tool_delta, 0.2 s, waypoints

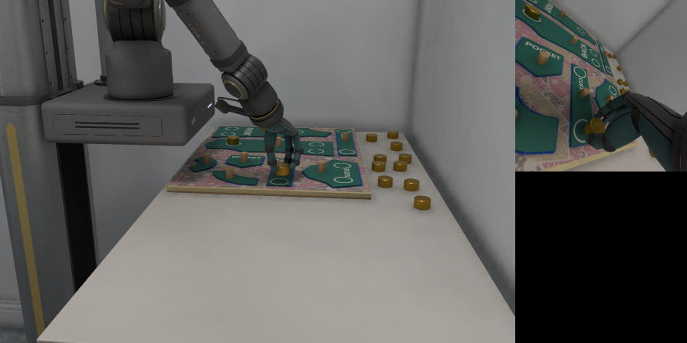R 47 315 1011, 0 100 0, 74 0 67, 24, tips 13 21 104, 18 57 106, 3 57 105. Base. Camera 365, 0 31 95, 100 0 0

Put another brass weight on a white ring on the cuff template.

R507500517500500498485t501513497i500491497m500496499 B500500500
